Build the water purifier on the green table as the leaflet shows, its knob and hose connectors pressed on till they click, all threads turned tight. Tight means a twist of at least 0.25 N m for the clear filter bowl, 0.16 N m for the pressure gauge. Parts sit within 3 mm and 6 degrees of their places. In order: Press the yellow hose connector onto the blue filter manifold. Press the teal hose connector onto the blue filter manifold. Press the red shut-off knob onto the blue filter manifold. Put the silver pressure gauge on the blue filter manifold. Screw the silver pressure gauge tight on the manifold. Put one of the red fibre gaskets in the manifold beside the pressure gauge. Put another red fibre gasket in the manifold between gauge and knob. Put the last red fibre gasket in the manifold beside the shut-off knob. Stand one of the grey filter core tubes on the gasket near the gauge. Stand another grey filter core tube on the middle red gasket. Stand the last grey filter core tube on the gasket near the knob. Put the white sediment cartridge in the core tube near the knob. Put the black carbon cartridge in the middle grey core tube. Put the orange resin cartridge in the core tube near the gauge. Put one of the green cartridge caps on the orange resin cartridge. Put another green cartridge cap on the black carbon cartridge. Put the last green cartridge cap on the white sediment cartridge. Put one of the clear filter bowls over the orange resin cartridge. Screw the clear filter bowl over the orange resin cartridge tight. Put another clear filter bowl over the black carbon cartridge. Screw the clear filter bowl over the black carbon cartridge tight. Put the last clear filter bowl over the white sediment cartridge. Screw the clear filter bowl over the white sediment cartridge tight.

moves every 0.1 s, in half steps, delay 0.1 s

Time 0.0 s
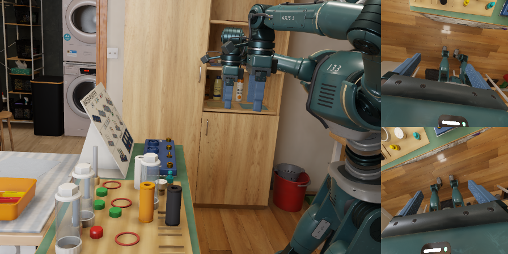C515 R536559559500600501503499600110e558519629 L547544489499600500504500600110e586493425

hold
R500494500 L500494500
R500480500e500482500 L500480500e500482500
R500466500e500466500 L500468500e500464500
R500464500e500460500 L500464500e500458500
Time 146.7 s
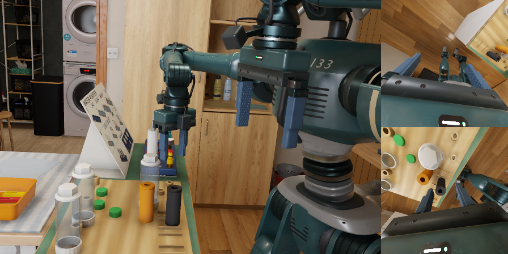C515 R498588483500600501571499570054e487526556 L533537390500600499457501590110e597486351

R507548464
R504536483
R503520494
R501508499
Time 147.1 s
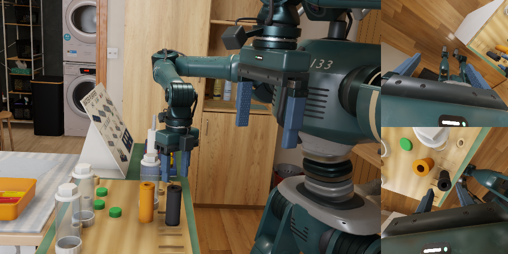C515 R499596478500600501571499570054e484530550 L533536390500600499457500590110e597486351

hold
hold
R499508501
R499520501
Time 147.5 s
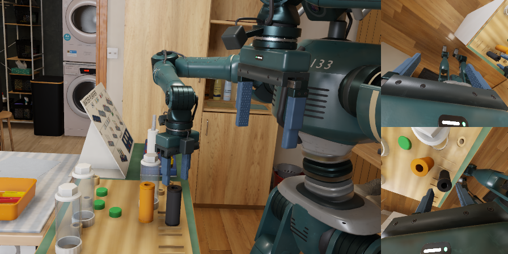C515 R499597478500600501571499570054e484530550 L533536390500600499457500590110e597486351

R500532500
R500538500
R500542500
R500540500
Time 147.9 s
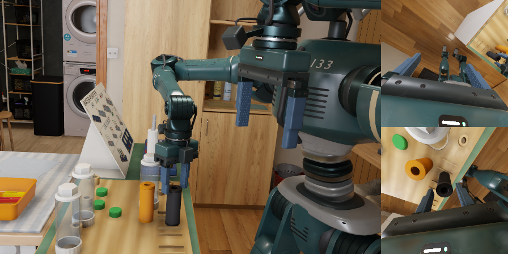C515 R499604478500600501571499570054e484534549 L533536390500600499457500590110e597486351

R500532500
R500522500
hold
R500502500
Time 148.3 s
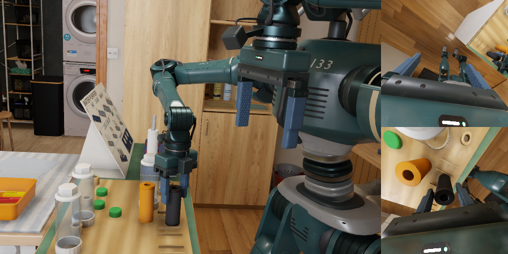C515 R499609478501600501571499570054e484536549 L533536390500600499457500590110e597486351

hold
R500500500500500500481
hold
hold
hold
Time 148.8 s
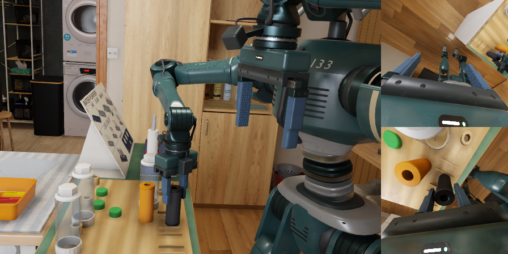C515 R499609478500600501571499570040e484536549 L533536390500600499457500590110e597486351

hold
hold
R500500500500500500494
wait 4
R500488500
R500470500
R500448500
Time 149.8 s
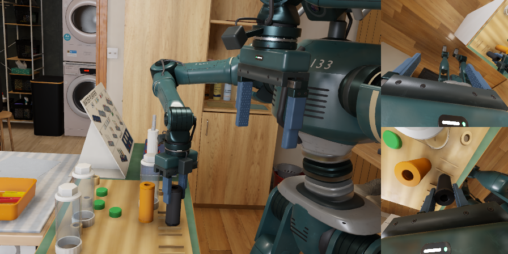C515 R499608478501600501571499570040e484535549 L533536390500600499457500590110e597486351

R500430500e498464507
R500412500e498454507
R500402500e498450504
R498398504
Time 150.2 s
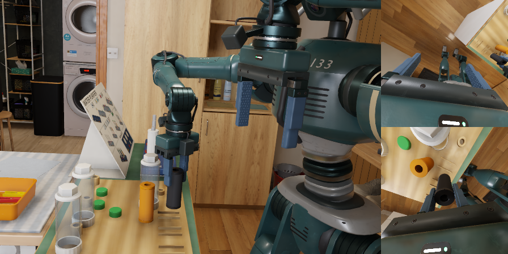C515 R499589478500600500571500570040e484526551 L533537390500600499457500590110e597486351

R497396511
R494404529
R491414549
R484432569
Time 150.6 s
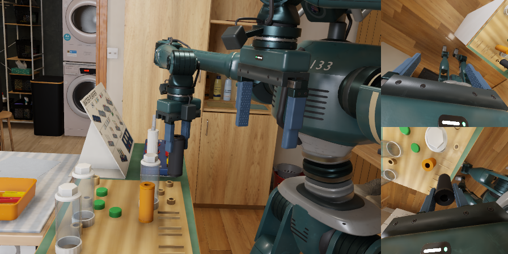C515 R498569484500600501571499570040e488518558 L533536390500600499457500590110e597486351

R481448583
R480466594
R480478600e575508588
R480492602
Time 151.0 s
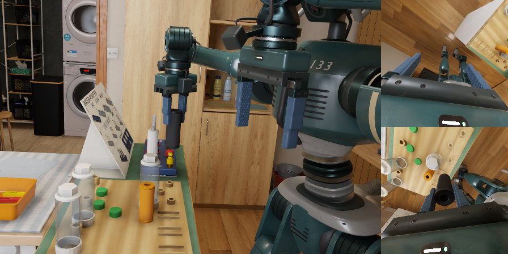C515 R494560503500600500571499570040e502519576 L533536390500600499457500590110e597486351

R477498602
R477500602
R479500601
R480500602
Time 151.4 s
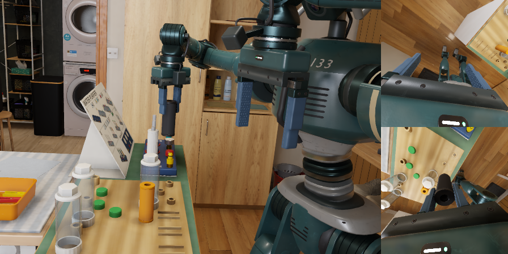C515 R490560522501600500571499570040e521523590 L533536390500600499457500590110e597486351

R477500602
R477500602e571520524
R477500602e560522518
R479500601e553510514
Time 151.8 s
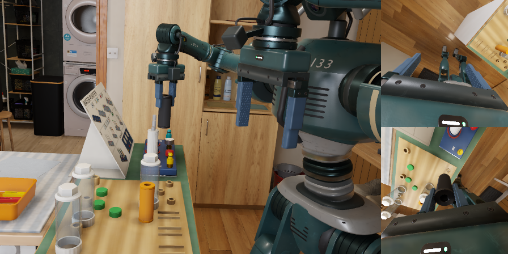C515 R485560546501600500571499570040e536527596 L533536390500600499457500590110e597486351

R479500601e549488512
R479498601e545474510
R477498602e535474506 Le501496501
R477500602e527476503
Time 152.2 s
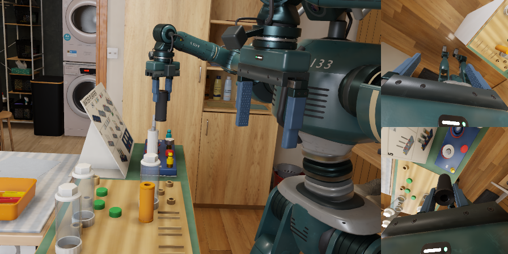C515 R481560565501600500571499570040e546523598 L533536390500600499457500590110e597485351

R476500601e517476501
R476498601e508484500
R479500598e497496500
R482504587
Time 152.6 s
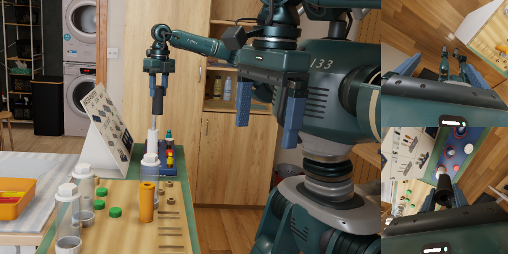C515 R476560590501600500571499570040e548520598 L533536390500600499457500590110e597485351

R484510572
R486514550
R492514529
R497508514
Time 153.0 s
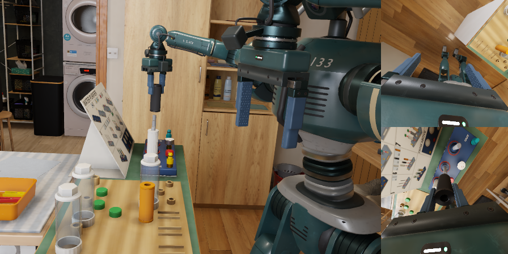C515 R473562601501600500571499570040e546520598 L533536390500600499457500590110e597485351

hold
hold
R500500497
R500502497
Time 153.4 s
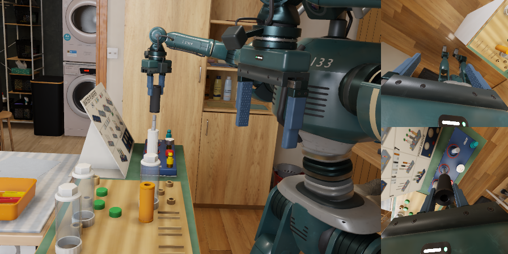C515 R473563602501600500571499570040e546520598 L533536390500600499457500590110e597485351

R500512497
R500524497
R500532497
R500534497
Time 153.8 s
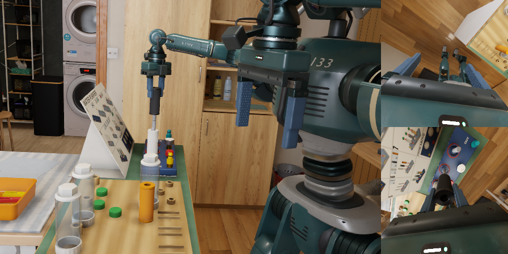C515 R473567602501600500571499570040e547520598 L533536390500600499457500590110e597485351

R499528499
R500522500
R500522500
R500530500e500506500
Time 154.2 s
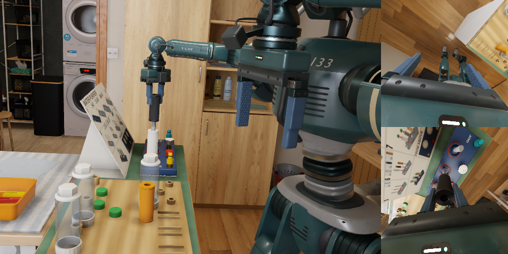C515 R473572602501600500571499570040e547520598 L533536390500600499457500590110e597485351

R500542500e500508500
R500552500e497506500
R500556500e500504500
R500558500
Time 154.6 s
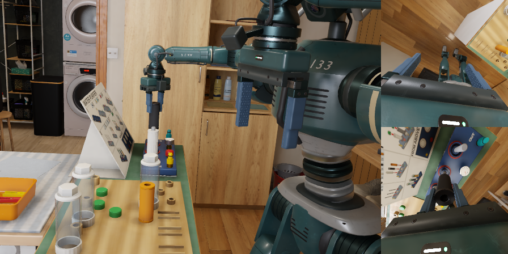C515 R473582602501600500571499570040e547521598 L533536390500600499457500590110e597486351

R499558499
R500556500
R500548500
R501540499
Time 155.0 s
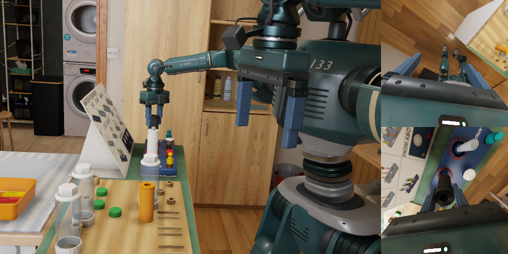C515 R473595601501600500571499570040e545521598 L533536390500600499457500590110e597486351

R501528499
R500516500
hold
R500506500
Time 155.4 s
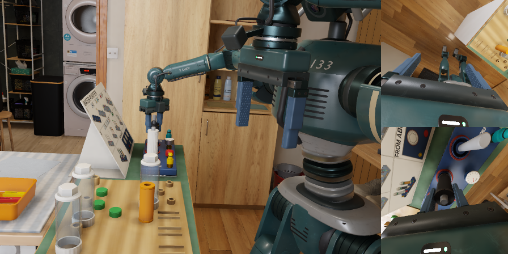C515 R473599601501600500571500570040e544521598 L533536390500600499457500590110e597486351

hold
hold
R500510500
R500512500
hold
R500514500
hold
hold
R500516500
R500520500
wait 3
R500524500
R500526500
hold
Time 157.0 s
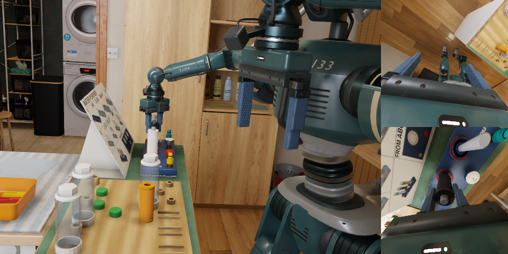C515 R473599601500600500571500570040e544521598 L534537389500600500457500590110e597486351

hold
R500530500
R500532500
R500532500
hold
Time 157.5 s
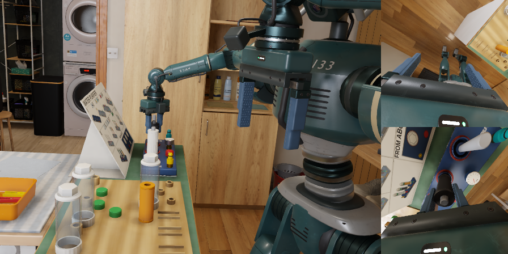C515 R473600602499600500571501570040e544521598 L534537389499600500457500590110e597486351

R500528497
hold
R500526497
R500514497
R500504497499500496512
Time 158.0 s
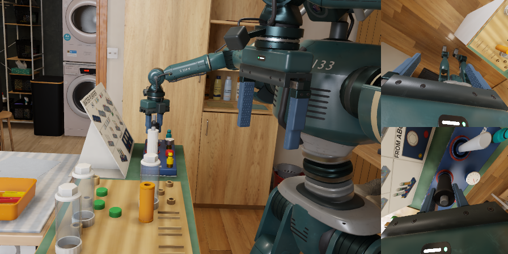C515 R473600602499600500571500570040e544521598 L534537389499600500457500590110e597486351

R500502497
hold
hold
R500496500
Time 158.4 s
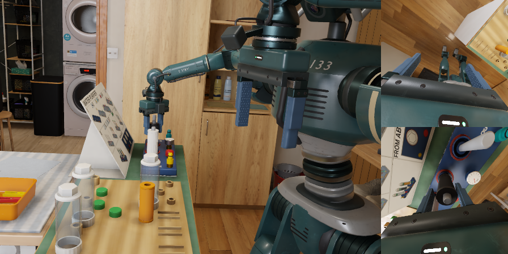C515 R473600601501600500571499570052e543521597 L533536390500600499457500590110e597486351

R499486501500500503500e508508503
R499470499
R502450493500500503500
R502436482
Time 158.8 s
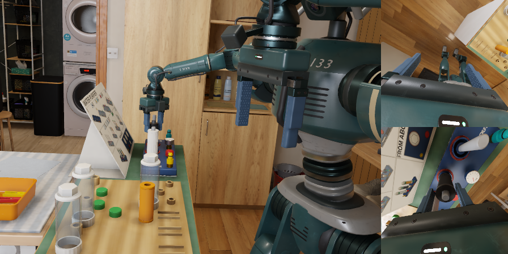C515 R473594601499600500571501570052e546522598 L533536390500600499457501590110e597485351

R502432458
R504440434
R507458413
R507476398e494504500
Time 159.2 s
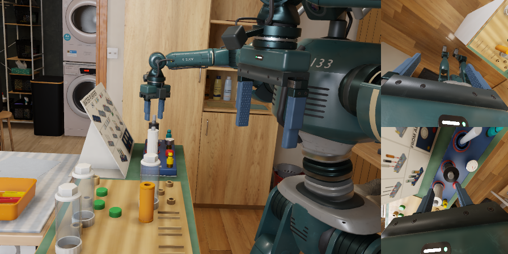C515 R474582588499600500571500570052e548520598 L533536390500600499457500590110e597485351

R506490394e482508498
R506498394e472506496
R507502396
R507500393499500499500
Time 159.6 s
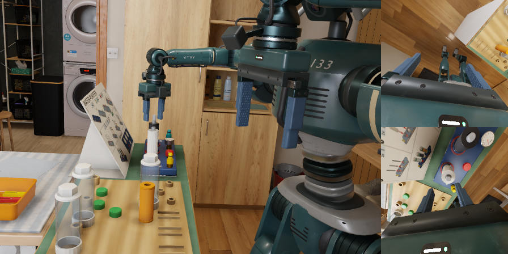C515 R475580568499600501571500570052e543521598 L533536390500600499457500590110e597485351

R507500396
R507502396499500499503
R507502396
R506500394
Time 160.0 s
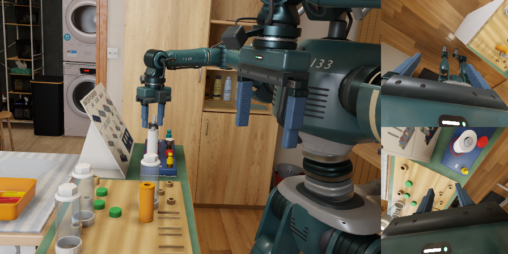C515 R477580543500600500571500570055e531522595 L533536390500600499457501590110e597485351

R507500396
R507500396
R507500393
R506500394
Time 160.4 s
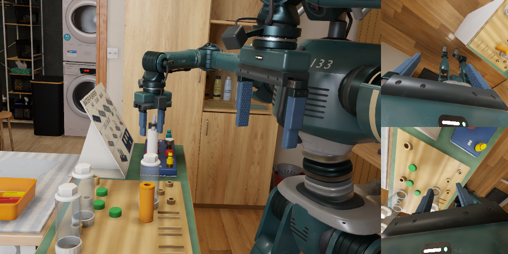C515 R478580523500600501571500570055e514525586 L533536390500600499457501590110e597485351

R507500396e416508435
R507500396e421506429
R506500394e424508420
R507504396e431510416
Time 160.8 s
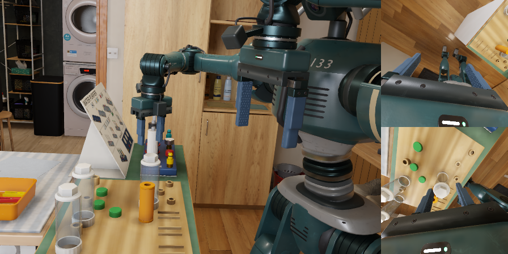C515 R480580501500600501571500570055e496527571 L533536390500600499457501590110e597485351

R507518401e440512411
R505536414e454518420
R504556442e473522446
R503564473499500499500e490526474
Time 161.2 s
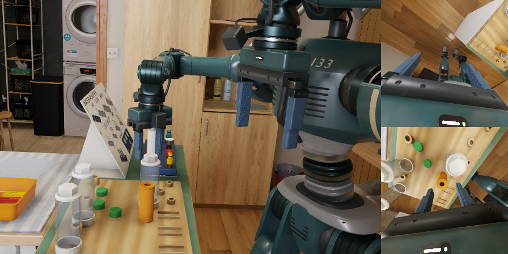C515 R481587480500600501572499570055e486531555 L533537390500600499457500590110e597485351

R500554494
R500536500
R500518500
hold
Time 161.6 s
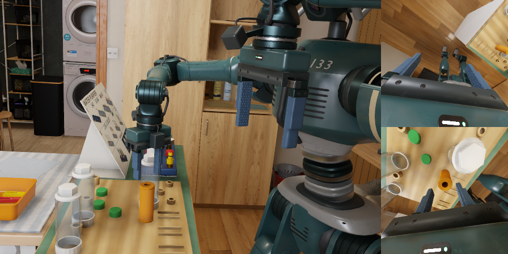C515 R481596479501600500572499570055e486534554 L533536390500600499457500590110e597485351

hold
hold
R500508500
R500518503
R500532503501500501500
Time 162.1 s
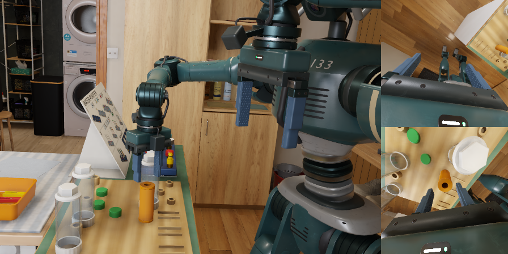C515 R481598480501600500571499570055e486535554 L533536390500600499457500590110e597485351

R501540501
R500544500
R500540500
R500532500
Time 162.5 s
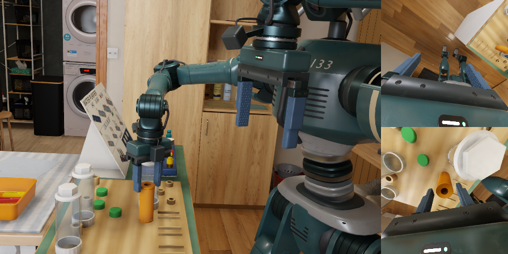C515 R481605480500600501572499570055e487539553 L533536390500600499457500590110e597485351

R500522500
hold
R500504500
R500500500500500500480
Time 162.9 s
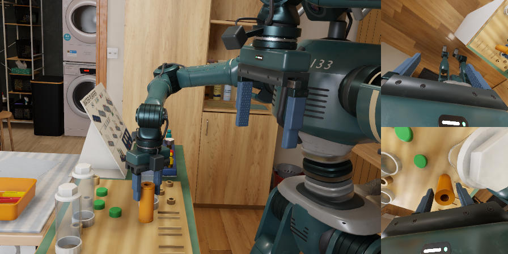C515 R481609480500600501571499570055e487540553 L533536390500600499457500590110e597485351

hold
hold
hold
hold
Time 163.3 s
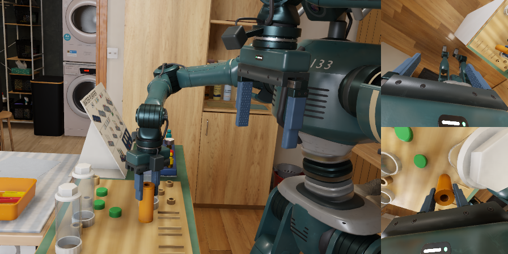C515 R481609480500600501571499570040e487540553 L533536390500600499457500590110e597485351

hold
R500500500500500500494
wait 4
R500486500
R500468500
R500442500
R500422500
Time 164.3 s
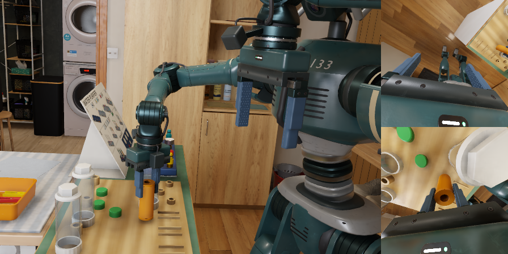C515 R481605480500600501571499570040e487537553 L533536390500600499457500590110e597485351

R500404500
R500396500
R500390500e496452501
R500392506e497450500
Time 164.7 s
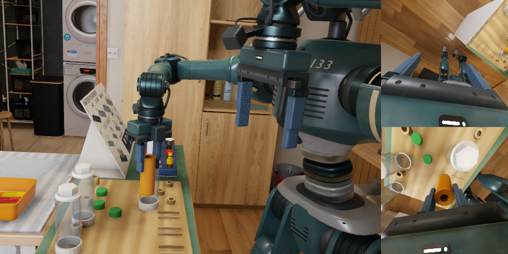C515 R481584480500600501571500570040e486529554 L533536390500600499457500590110e597485351

R499400525
R496412549500502500500
R492436578500504500500
R492460597500506500500
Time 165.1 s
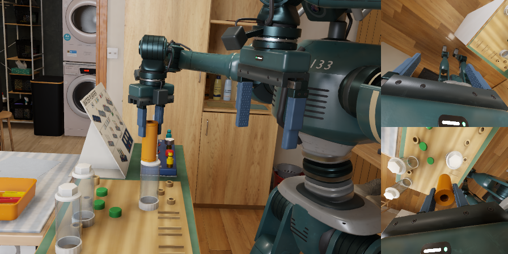C515 R480563490499600501572500569040e490522562 L533536390500600499457500590110e597486351

R493480607501506499500
R494490609501506499500
R494498609500508500500
R491500609500508500500
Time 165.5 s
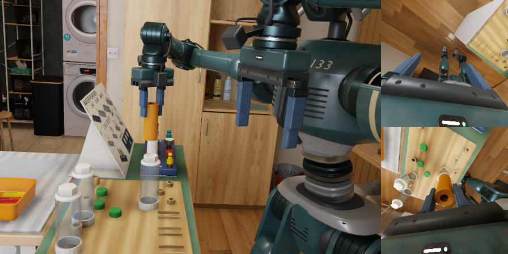C515 R479560510500600501575499566040e506523580 L533536390500600499457500590110e597486351

R491500609501508499500
R492500610501508499500
R492500610501508501500
R492500610501508501500
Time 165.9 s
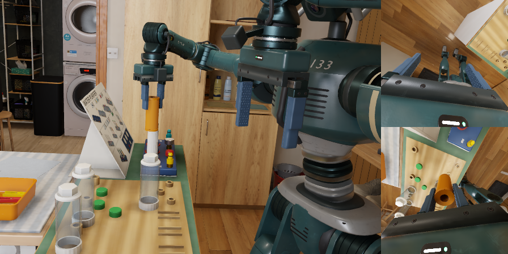C515 R477560533501600500579499561040e524523592 L533536390500600499457500590110e597486351

R491498609500510500500
R491498609500510500500e561504522
R491500609500508500500e553508519
R494500609501508499500e545506510
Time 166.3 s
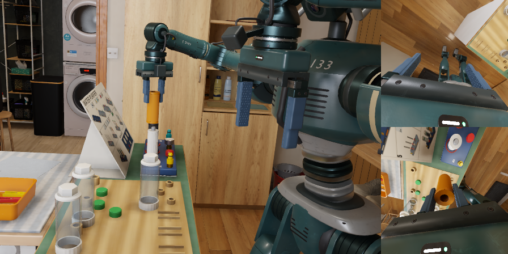C515 R475560559500600500583500555040e538524596 L533536390500600499457500590110e597485351

R492500610503508500500e538502509
R491500609501508501500e532492503
R491498609500508500500e524484502
R492498610500508500500e515488502
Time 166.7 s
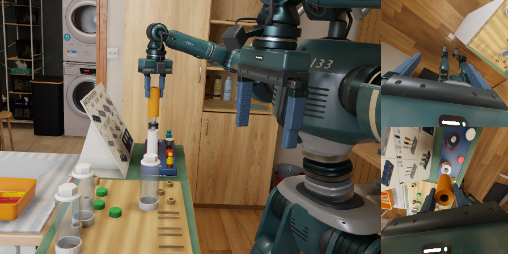C515 R474560580501600500586500551040e545522598 L533536390500600499457500590110e597485351

R492500610501508501500
R491500609503508500500
R491498609503508500500
R490500607501506501500
